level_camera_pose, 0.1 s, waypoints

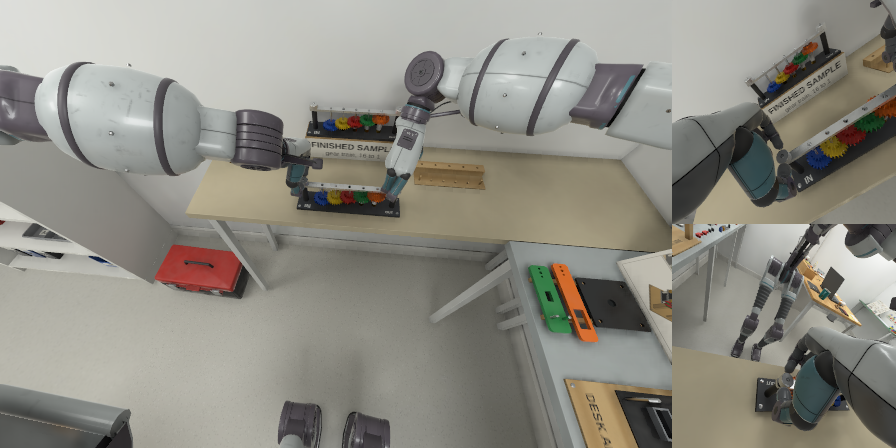R 156 499 426, -1 100 0, -48 0 -88, 15, tips 24 33 134, 26 83 135, 8 54 93. L -90 497 449, 1 100 0, -14 0 -99, 15, tips 25 -33 133, 25 -83 135, 9 -54 93. Base. Camera 578, 0 84 54, 100 0 0
R539625357499600500452500412015t500500500i500500500m500500500 L477624362501600500486500401015t500500500i500500500m500500500 B500500500

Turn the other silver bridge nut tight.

R539625356500600500478500402016t500499500i500500499 L478625362500600501514501401015m500500499
